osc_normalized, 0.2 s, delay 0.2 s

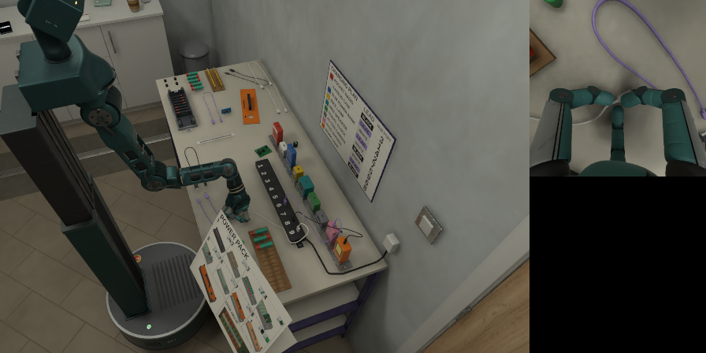R 409 -118 -1, -17 0 -99, -47 88 8, 13, tips 0 -15 136, 12 7 133, -13 8 136. Base. Camera 204 -963 1298, 23 59 -77, 94 -35 1

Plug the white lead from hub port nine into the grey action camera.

[0.000, 0.000, 0.000, 0.000, 0.000, 0.000, 0.89, 0.000, 0.040, -0.007, -0.043, -0.025, -0.028, 0.030, -0.013, -0.010, 0.000, 0.000, 0.000]
